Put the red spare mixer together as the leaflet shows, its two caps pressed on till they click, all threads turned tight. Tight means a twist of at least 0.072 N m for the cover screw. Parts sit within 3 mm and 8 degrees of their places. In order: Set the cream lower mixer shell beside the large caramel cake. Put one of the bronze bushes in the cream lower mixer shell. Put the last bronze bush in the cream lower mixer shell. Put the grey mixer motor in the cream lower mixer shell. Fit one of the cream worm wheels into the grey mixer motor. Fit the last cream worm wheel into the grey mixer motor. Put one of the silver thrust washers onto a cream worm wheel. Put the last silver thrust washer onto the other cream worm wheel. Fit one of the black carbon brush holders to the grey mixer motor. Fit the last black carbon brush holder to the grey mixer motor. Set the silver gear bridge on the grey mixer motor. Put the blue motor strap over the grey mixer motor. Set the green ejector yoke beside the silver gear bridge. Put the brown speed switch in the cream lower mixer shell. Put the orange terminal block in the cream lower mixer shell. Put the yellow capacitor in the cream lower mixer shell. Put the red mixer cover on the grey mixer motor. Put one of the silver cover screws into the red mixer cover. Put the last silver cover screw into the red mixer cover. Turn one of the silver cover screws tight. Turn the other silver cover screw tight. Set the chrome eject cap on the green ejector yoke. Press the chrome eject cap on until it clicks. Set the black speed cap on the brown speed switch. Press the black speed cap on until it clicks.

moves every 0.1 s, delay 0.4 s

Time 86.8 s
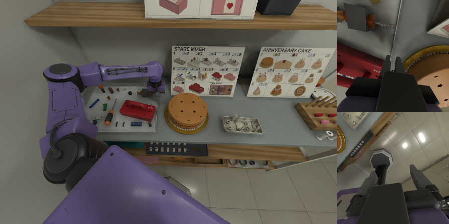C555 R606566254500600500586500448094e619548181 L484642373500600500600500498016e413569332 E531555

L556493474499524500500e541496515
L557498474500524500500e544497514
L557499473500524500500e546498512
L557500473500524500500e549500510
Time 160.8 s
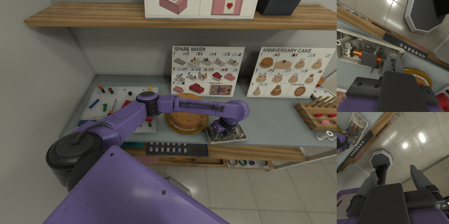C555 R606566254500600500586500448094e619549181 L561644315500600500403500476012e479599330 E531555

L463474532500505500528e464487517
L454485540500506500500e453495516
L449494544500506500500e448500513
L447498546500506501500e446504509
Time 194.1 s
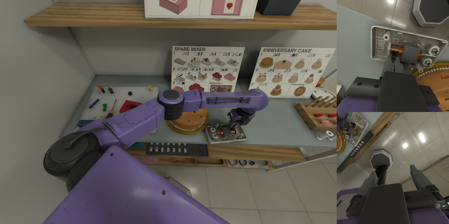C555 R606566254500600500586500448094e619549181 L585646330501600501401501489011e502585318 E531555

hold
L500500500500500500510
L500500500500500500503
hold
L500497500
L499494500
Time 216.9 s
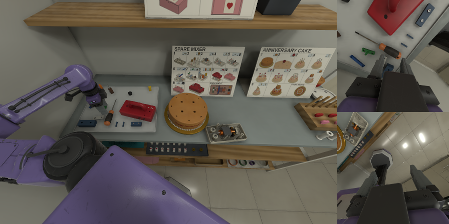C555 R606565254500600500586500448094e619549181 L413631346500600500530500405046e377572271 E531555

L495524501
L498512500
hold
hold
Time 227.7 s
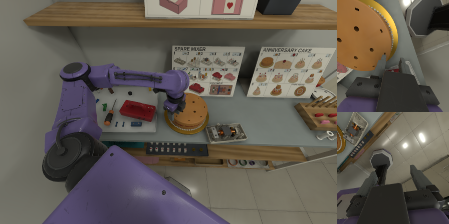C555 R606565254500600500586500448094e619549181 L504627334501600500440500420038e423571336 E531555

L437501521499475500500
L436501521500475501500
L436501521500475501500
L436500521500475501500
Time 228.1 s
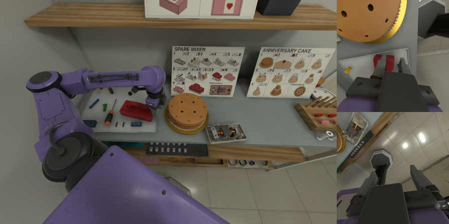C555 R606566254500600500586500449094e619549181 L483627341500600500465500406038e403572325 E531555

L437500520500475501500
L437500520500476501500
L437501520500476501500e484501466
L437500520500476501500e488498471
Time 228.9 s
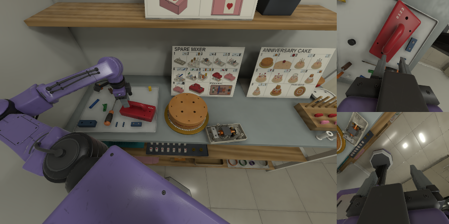C555 R606566254500600500586500448094e619549181 L444627354500600500518500402038e382574297 E531555

L437500520500476500500
L438501520501476501500
L439504520501475501500
L439509520500475501500
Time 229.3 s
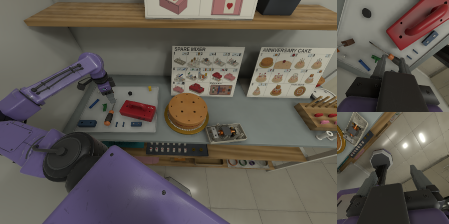C555 R606566254500600500586500448094e619549181 L423627361500600499545499411038e380574289 E531555

L442518519500475501500
L447528518500476501500
L458539515501478501500
L469545511501481501500
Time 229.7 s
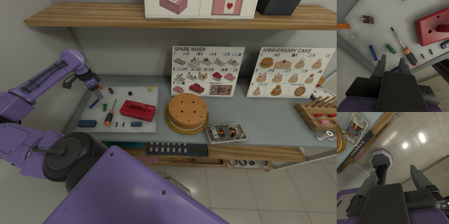C555 R606566254500600500586500448094e619549181 L402628367501600500568499427038e379574287 E531555

L481544506501487501500
L490536503
L497523501
hold
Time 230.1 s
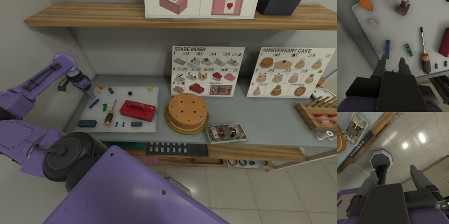C555 R606566254500600500586500449094e619549181 L383638374501600499588499452038e380574290 E531555

L500504500
hold
hold
hold
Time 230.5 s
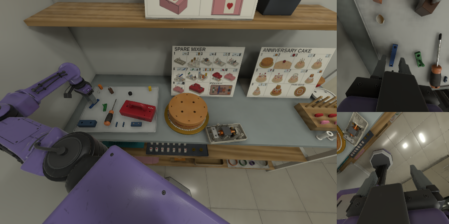C555 R606566254500600500586500448094e619549181 L379648375500600500591500459038e381575293 E531555

L501505500500500500488
L501510500
L500514500
L500515500
L500511500
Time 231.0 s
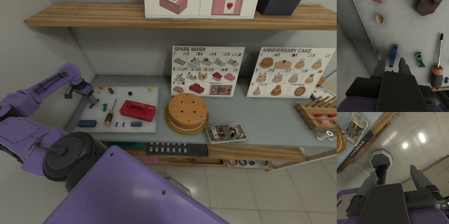C555 R606566254500600500586500448094e619549181 L379650375500600500591500459038e381575293 E531555

hold
hold
L500500500500500500474
hold
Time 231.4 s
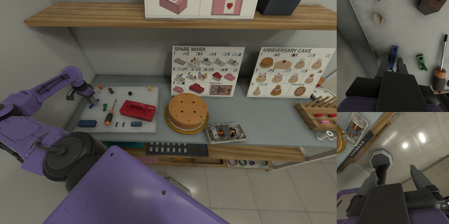C555 R606566254500600500586500448094e619549181 L379653375500600500591500459026e381575294 E531555

hold
hold
hold
hold
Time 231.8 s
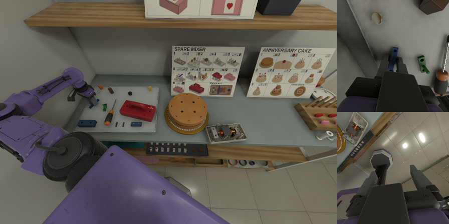C555 R606566254500600500586500448094e619549181 L379655375500600500591500459026e382575295 E531555

L500494500
L500486500
L502472499
L507459498500499500500
L518449495500498499500
L530445491500496499500
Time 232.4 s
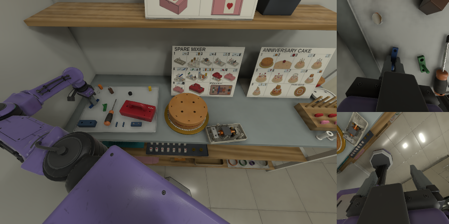C555 R606566254500600500586500448094e619549181 L379654375500600500591500459013e382575295 E531555

L544452487499495500500
L555463484499495500500
L563476482499495500500
L568487481499495500500
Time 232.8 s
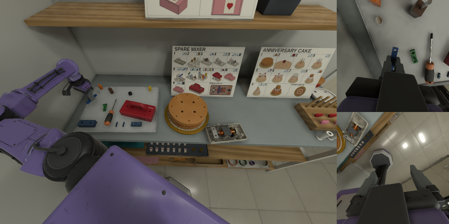C555 R606566254500600500586500448094e619549181 L381643374500600500592500460013e381574291 E531555

L571494480499495500500
L572498479499495499500
L572500479499495499500
L572501479499495499500
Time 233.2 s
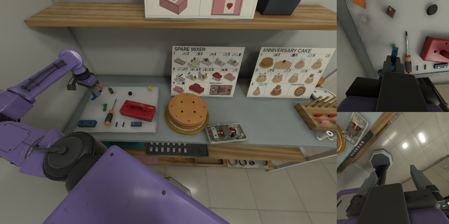C555 R606566254500600500586500448094e619549181 L400628369500600501594501466013e379573288 E531555

L573501479500495499500
L572501479500495499500
L572500479500494499500
L571500480499494500500
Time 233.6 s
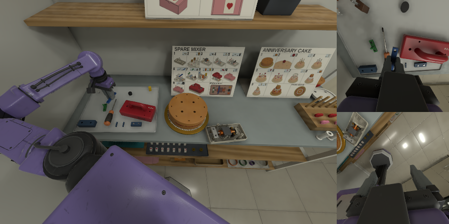C555 R606566254500600500586500448094e619549181 L424627363500600500596500472013e380571290 E531555

L571500480499495500500
L571500480500495500500
L571500480500495499500
L571500479500495499500
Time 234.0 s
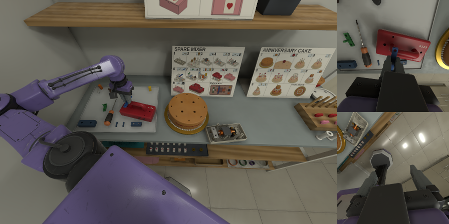C555 R606566254500600500586500448094e619549181 L445628357500600500597500477013e384571299 E531555

L570500480500495499500
L570500480500495499500e552504543
L570500480500495499500e555504540
L571500480500495499500e562502537
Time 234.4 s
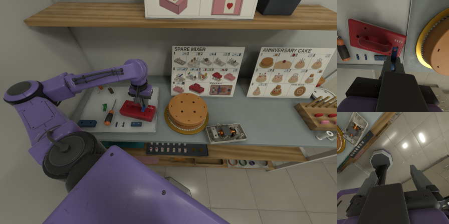C555 R606566254500600500586500448094e619549181 L471628349499600500599501484013e393573315 E531555

L571500480500494499500e566500532
L571499480500494499500e568498527
L571499480500494499500e570497521
L571500480500495499500e572498514
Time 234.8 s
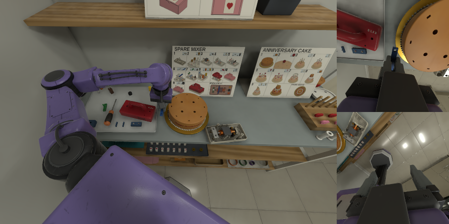C555 R606565254500600500586500448094e619549181 L495628343500600500599500490013e409574330 E531555

L571500480500495499500e572498509
L571500480500495499500e572498503
L571500480500495499500e571498497
L571500481500495499500e571499490
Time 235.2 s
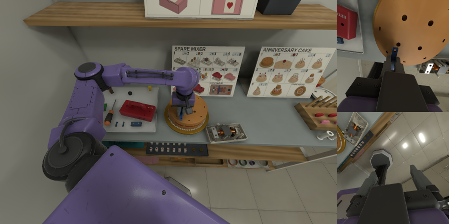C555 R606565254500600500586500448094e619548181 L518627336500600499600500496013e432573339 E531555

L571500481501495499500e570499485
L570502481501494499500e568501479
L564510482500495499500e561505476
L555520485500495499500e552512475
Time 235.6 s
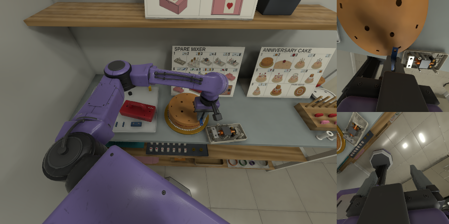C555 R606565254500600500586500448094e619549181 L542628330499600499600501502013e456573341 E531555

L538527490e537517480
L522529495
L510521499
L503512502500499499500
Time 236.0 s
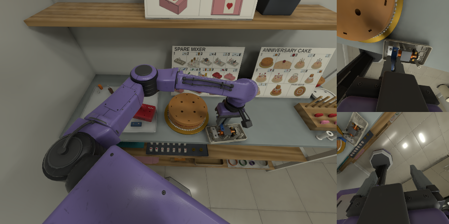C555 R606566254500600500586500449094e619549181 L562629324499600499600501507013e479573335 E531555

hold
hold
hold
hold
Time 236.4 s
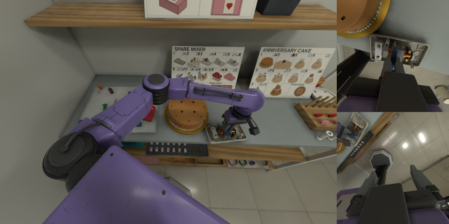C555 R606566254500600500586500449094e619549181 L572638321500600499599500510013e489578330 E531555

L500502499501500500500
L500503498
L500505499
L500505500
L499505502
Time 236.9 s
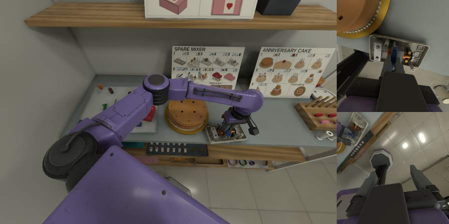C555 R606566254500600500586500449094e619549181 L573638321500600499599500511013e489578330 E531555

L499504502
L499504502
L499503501
L500502500
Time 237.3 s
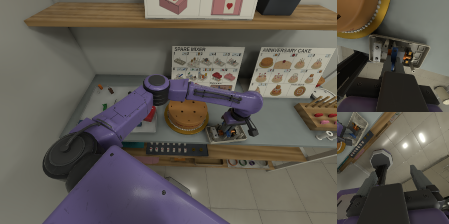C555 R606566254500600500586500448094e619549181 L573640321500600500599500511013e489579330 E531555

L500501500
hold
hold
L500502500
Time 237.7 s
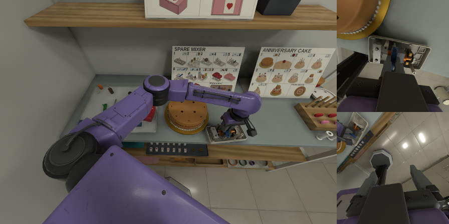C555 R606566254500600500586500448094e619549181 L572641321500600500599500511013e489579330 E531555

L500504500
L500505499
L500505499
L500504499
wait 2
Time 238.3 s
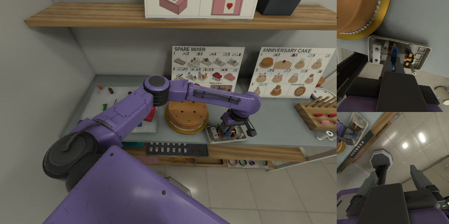C555 R606566254500600500586500448094e619549181 L573642322500600500599500511013e489580330 E531555

hold
L499500500500500500510
L500500500500500500505
hold
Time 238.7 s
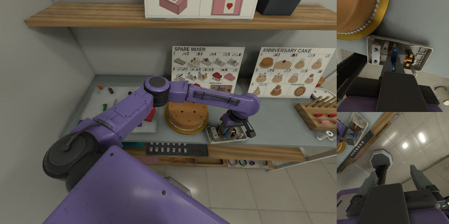C555 R606566254500600500586500448094e619549181 L573643321500600500599500511013e489580329 E531555

hold
L500498500
L499490500e500497501
L498480501e499493502
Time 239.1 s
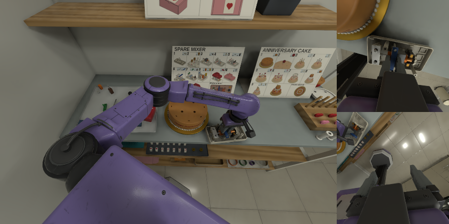C555 R606566254500600500586500448094e619549181 L573643321500600500599500511018e489580329 E531555

L493467502e493485506
L485461504e484479511
L467465509e469480518
L450474513500499500522e452485524
L437485517e439491525
